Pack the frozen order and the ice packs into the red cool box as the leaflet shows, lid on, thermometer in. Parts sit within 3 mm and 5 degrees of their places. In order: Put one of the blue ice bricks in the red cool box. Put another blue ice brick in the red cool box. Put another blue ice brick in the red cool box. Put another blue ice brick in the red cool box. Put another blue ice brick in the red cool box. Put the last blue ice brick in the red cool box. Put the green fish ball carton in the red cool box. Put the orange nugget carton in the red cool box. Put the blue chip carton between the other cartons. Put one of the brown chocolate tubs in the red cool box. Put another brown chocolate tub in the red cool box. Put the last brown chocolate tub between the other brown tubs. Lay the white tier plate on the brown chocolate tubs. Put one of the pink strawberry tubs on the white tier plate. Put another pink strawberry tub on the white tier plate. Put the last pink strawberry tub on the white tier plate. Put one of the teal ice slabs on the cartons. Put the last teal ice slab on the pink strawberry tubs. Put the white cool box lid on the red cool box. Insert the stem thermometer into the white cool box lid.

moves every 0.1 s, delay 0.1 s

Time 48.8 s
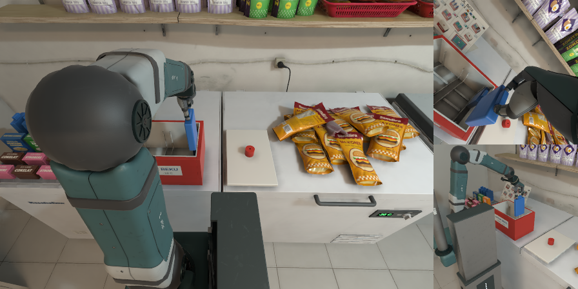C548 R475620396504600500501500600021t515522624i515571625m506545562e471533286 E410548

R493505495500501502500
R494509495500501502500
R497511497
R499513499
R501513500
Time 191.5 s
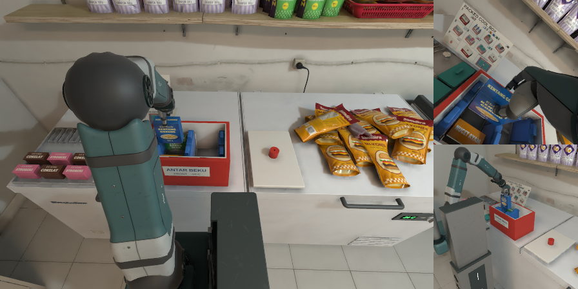C548 R450640407489599500503500600024t515520624i515572625m507545563e467538305 E410548

hold
hold
R499507500
R498516499
R498525499
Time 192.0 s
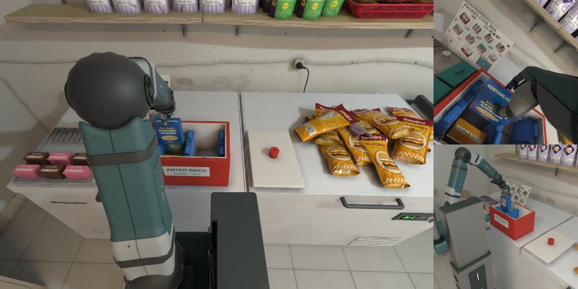C548 R450643407489599500503500600024t515520624i515572625m507545563e466539306 E410548

R498530500500501501500
R499535499
R500536499
R500536500
R500536500
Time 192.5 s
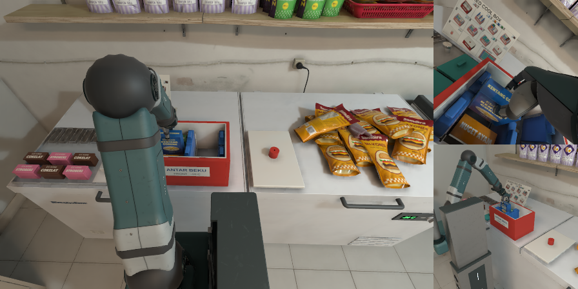C548 R449661407488599500504501600024t515520624i515572625m507545563e465544316 E410548

R500534500
R500530499
R500523499
R500516500
R500514500
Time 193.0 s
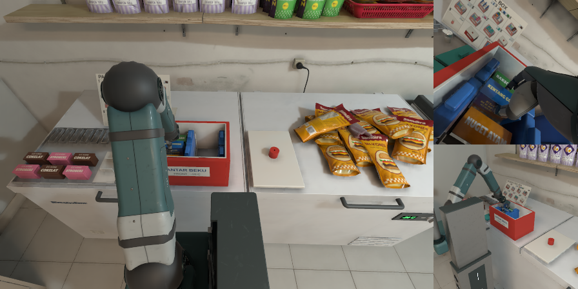C548 R449677407488599500504501600024t515520624i515572625m507545563e464552327 E410548

R501513500
R502511500
R502508500
R502504499
hold
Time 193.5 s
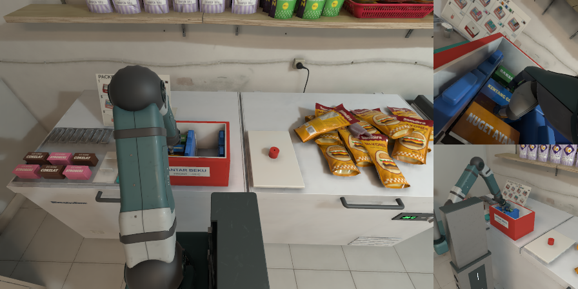C548 R450683407488599500504500600024t515520624i515572625m507545563e463556332 E410548

hold
hold
R500501500t501515497i502485497
Rt499500500i500499500
Rt500498500i500502500
Rt500496500i500504500
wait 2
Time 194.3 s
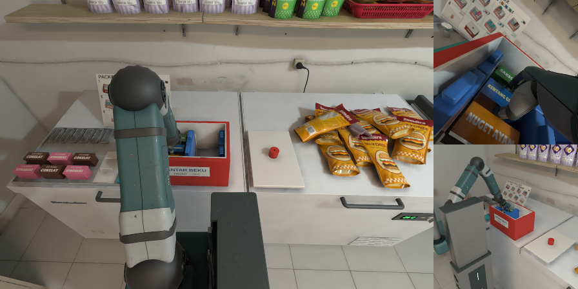C548 R450683407488599500504500600028t515517624i515574625m507545563e464556332 E410548

R500496500
R500490500
R500480500
R500472500m500499503
R500463500t500501500m500499507
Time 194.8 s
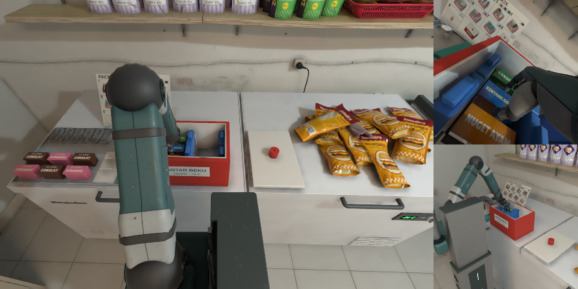C548 R450679407488599500504500600030t515515624i515576625m507545563e464554329 E410548

R500455499m500499508
R503456500500499499500t500502500m500500506
R508464502500499498500m500500505
R512475504501499498500
R514486504501499497500
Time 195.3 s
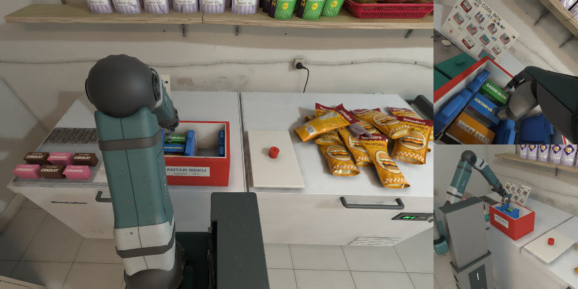C548 R451658407490599501503500600029t516517624i515576625m507543572e466544316 E410548

R512493503501499497500m500500501
hold
hold
hold
B502500500
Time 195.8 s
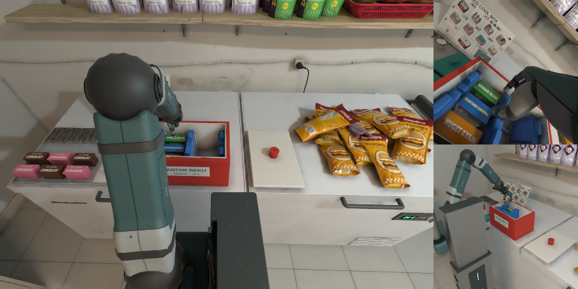C548 R456654408493600502502498600028t516517624i515576625m506543574e467542314 E410548

B508500500
B516500500
B525500500
B533500499
B541500499
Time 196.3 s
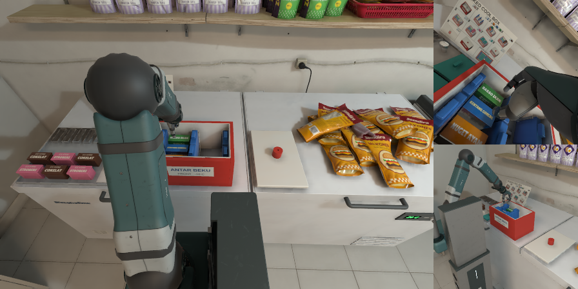C548 R456654408493600502502498600028t516517624i515576625m506543574e467542314 E410548

B548500499
B555500499
B560500499
B564500499
B567500498
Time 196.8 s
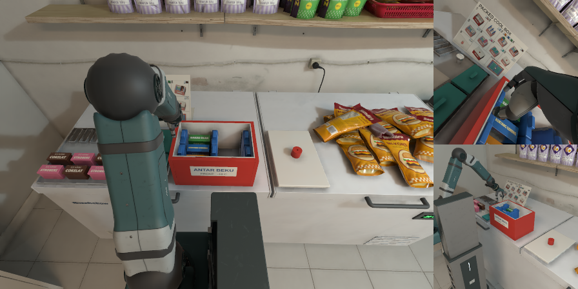C548 R456654408493600502502498600028t516517624i515576625m506543574e467542314 E410548

B570500498
B571500498
B571500498
B570500499
B568500499
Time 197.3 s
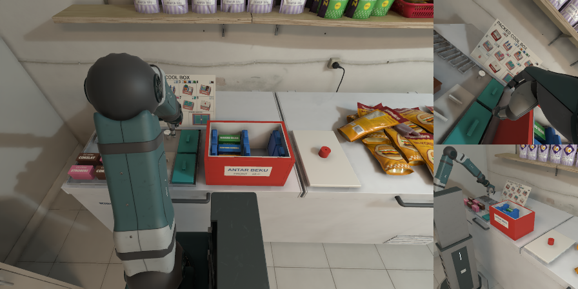C548 R456654408493600502502498600028t516517624i515576625m506543574e467542314 E410548

B564500499
B560500498
B555500499
B549500499
B542500499
